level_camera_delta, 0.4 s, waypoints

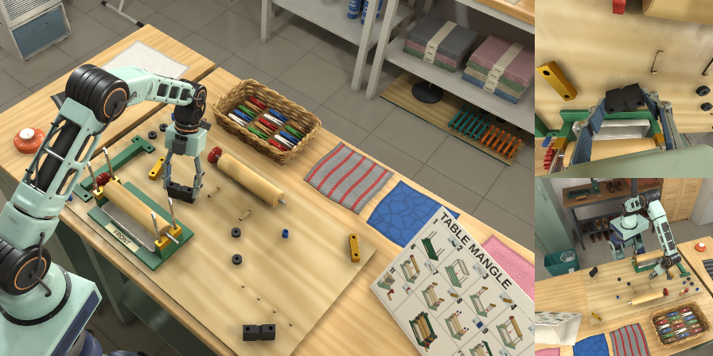R -203 1196 895, -13 93 -35, 94 0 -34, 75. Base. Camera 1253, 3 79 61, 100 -3 0

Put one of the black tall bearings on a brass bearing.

R465348498499478500491 B500500500
